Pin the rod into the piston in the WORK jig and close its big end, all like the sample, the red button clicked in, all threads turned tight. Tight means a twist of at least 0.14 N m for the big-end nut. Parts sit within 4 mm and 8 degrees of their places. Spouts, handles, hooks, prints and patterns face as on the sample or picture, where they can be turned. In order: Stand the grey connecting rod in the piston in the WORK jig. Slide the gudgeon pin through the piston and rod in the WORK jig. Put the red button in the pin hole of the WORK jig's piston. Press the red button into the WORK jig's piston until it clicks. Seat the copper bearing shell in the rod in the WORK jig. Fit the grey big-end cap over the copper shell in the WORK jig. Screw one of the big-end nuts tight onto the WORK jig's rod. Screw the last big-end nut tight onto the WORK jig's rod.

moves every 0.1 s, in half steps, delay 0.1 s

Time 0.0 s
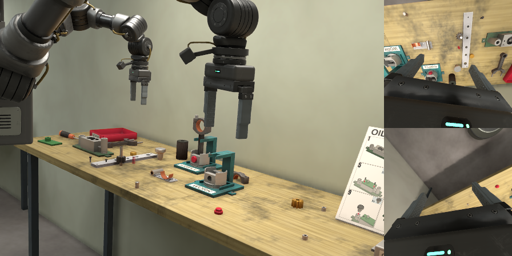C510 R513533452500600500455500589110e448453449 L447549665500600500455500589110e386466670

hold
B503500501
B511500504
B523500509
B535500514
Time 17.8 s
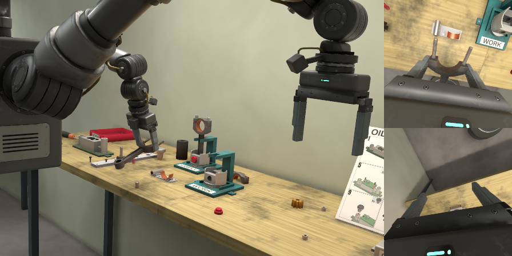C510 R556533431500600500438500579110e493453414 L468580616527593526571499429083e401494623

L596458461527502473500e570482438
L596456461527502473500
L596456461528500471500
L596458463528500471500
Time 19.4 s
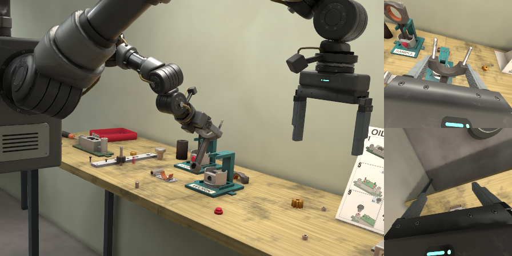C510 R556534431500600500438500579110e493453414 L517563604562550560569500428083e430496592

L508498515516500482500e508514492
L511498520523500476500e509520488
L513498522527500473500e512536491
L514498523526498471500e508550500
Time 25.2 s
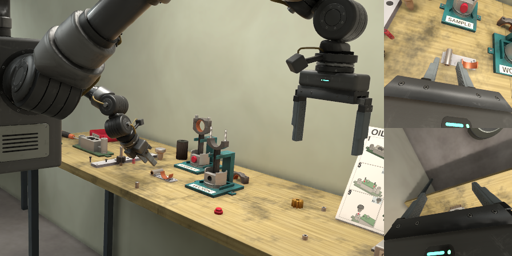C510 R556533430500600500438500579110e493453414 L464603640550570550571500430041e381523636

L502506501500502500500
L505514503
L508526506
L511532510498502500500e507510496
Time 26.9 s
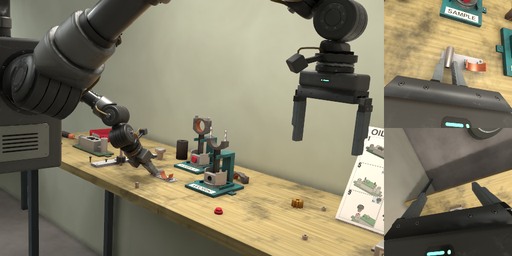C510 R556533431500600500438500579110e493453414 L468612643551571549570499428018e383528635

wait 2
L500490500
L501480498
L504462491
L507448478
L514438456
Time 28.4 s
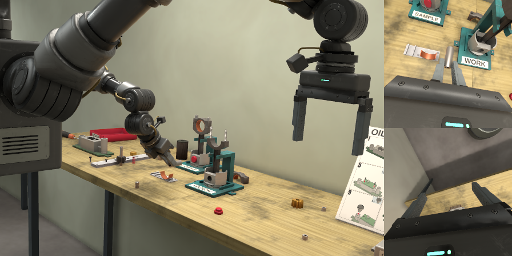C510 R556533430500600500438500579110e493453414 L489596612550571549570500428018e415522615

L588530444502500500500
L578532457
L563528471
L542520486500500498500
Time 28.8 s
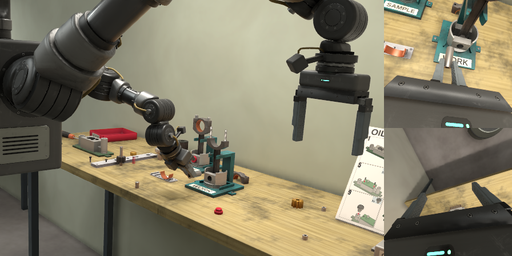C510 R556534430500600500438500579110e493454414 L506603602550571550570501429018e427528600

L522512499
hold
L501502504
hold
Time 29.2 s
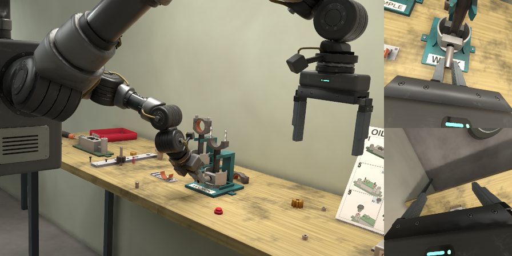C510 R556533431500600500438500579110e493454414 L511605601550571550570500429018e428529598

hold
L500500502
L503500503
L505498505500498500500
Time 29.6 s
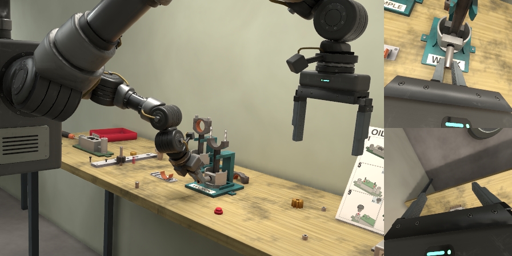C510 R556534430500600500438500579110e493454414 L511605601550571550570500429018e428530598

L508498506
L509498510
L511500510
L511498510
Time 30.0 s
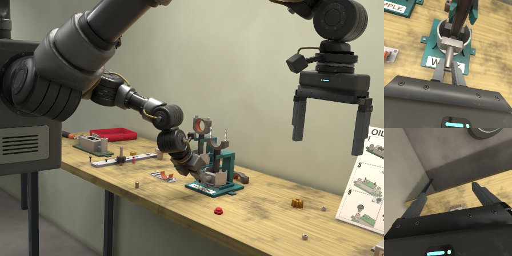C510 R556534430500600500438500579110e493454414 L513605603550571550571500429018e428530597

L509498510
L509498510
L509500510
hold
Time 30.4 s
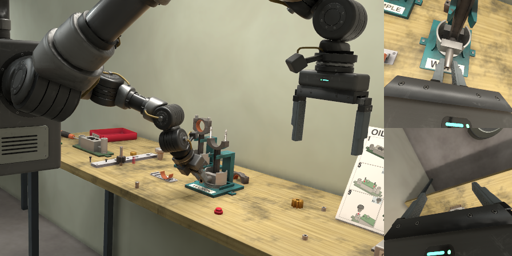C510 R555533430500600500438500579110e493454414 L514605603550571549571500429018e429530596

hold
hold
L507500511
L510500514
L514498517
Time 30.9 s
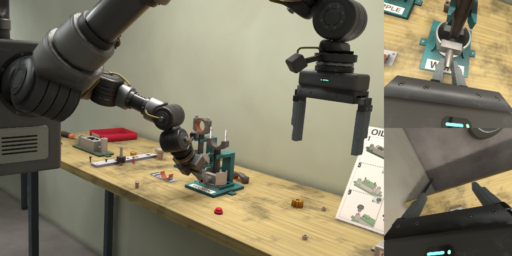C510 R555533430500600500438500579110e493454414 L514605604550571549571500429018e429530596

L520498522
L522498524
L522500524
L517500521
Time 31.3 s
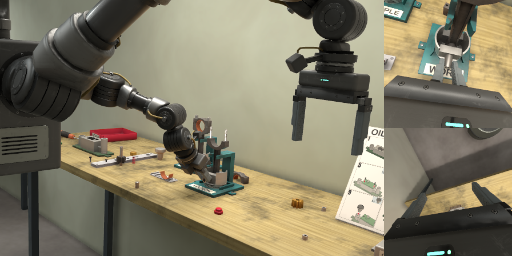C510 R555533430500600500438500579110e493454414 L517605607549572549571500429018e430530595

L512500516
L509500512
hold
hold
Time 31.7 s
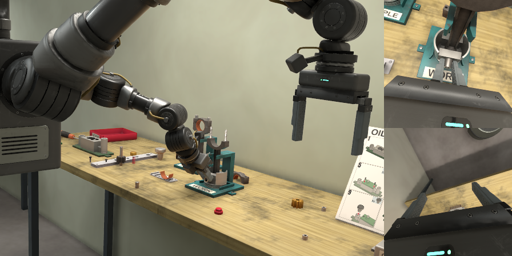C510 R555533430500600500438500579110e493454414 L518605608550572549571500429018e430530594

hold
L503498503
L500500502502500500524
L498500500
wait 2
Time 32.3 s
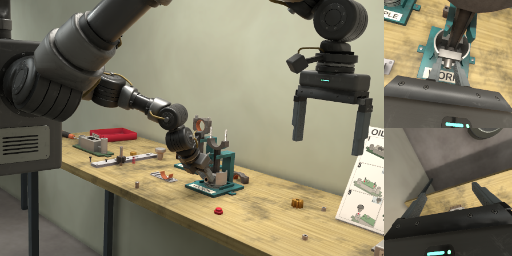C510 R556534431500600500438500579110e493454414 L518605608549571550571500429042e430530594

L498498499
L492500492
L482500486
L467506489
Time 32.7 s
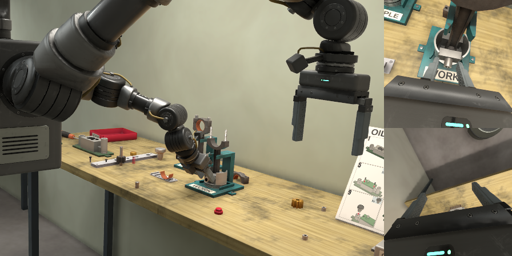C510 R556534430500600500438500579110e493454414 L517605607550571550571500429042e429530595

L459510499
L467512516
L483512525
L502508524
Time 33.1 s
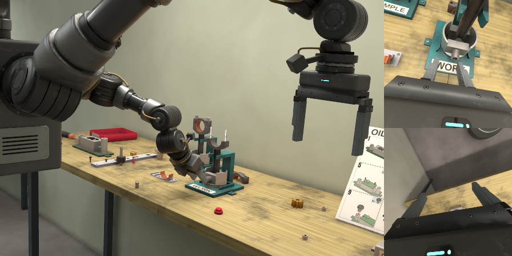C510 R556533430500600500438500579110e493454414 L510607607550571550571500429042e426530601

L513504520
L518498516
L522496526
L525498529
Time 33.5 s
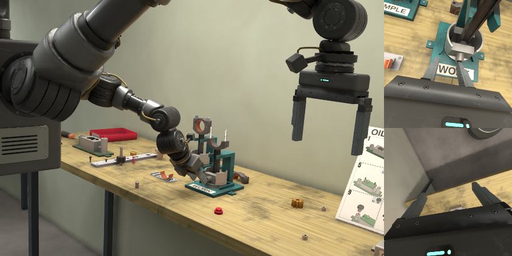C510 R555533430500600500438500579110e493454414 L512608610550572549570501429042e426531600

L526500531
L521500526
L517500519
L511498514
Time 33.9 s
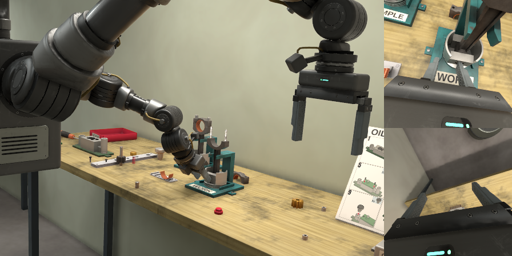C510 R556533430500600500438500579110e493454414 L515608614550572549570501428042e427531599

hold
hold
L505500511
R499502504
R489506507 L499500504
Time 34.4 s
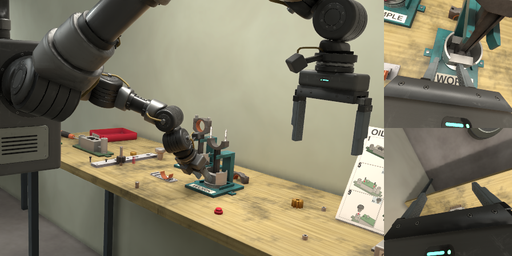C510 R555533430500600500438500579110e493454414 L516608614550572549570501428042e427531598

R472510513 L491498498
R445522521 L475492483
R422530525 L458484469500498498500
R405536524 L437468468
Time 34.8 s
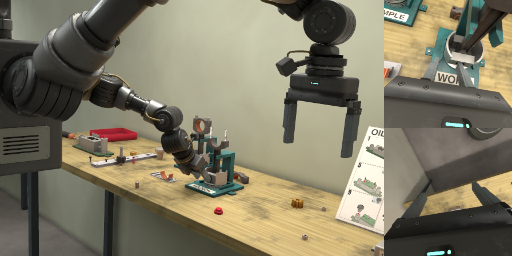C510 R548537434500600500438500579110e489454406 L513607612550571550570500429042e425530602

R397534524 L423458479e469470544
R391530526 L414450502e459460555
R391524524 L408452520
R389520524 L403456535
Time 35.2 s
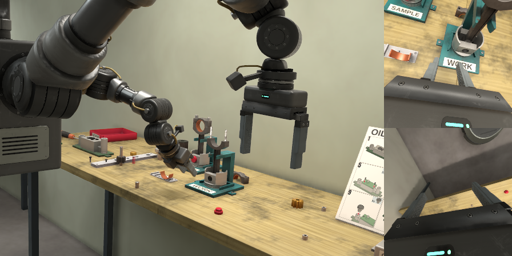C510 R527544438501600500438501579110e483457394 L497598609550571550571500429042e417523613

R390516528 L404460539e440456559
R399514532 L403466541e441444553
R412514535 L401472542e441434547
R438512533 L399482542e431450547
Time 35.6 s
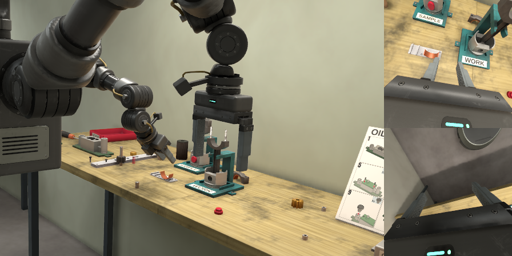C510 R506547444501600500438501579110e479457391 L477591616551570550571499429042e404513624

R461508528 L397488543e419466548
R481504517 L395496543
L397500541
L400502536
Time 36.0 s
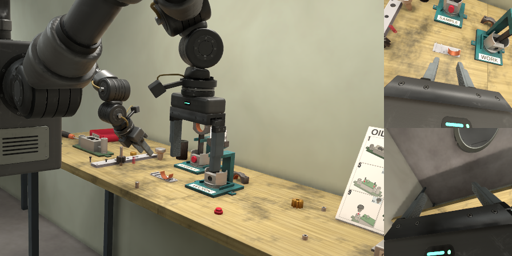C510 R498549449500600500438500579110e479455393 L456588625550571550571499429042e386509634

L408502530
L431502522
L457502516
L480502509
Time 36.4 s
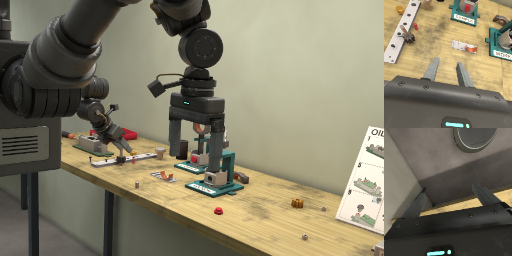C510 R498549448500600500438500579110e479456393 L440589630550571550571500429042e370511639

hold
hold
hold
R500500500
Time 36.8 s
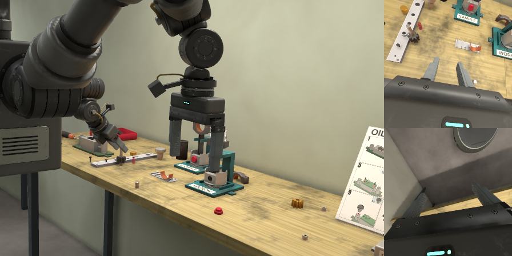C510 R498549448500600500438500579110e479456393 L438589631550571550571500429042e369511640

R500500502
R506502501504496499500e499502494
R512504499507490496500
R518506498513486495500
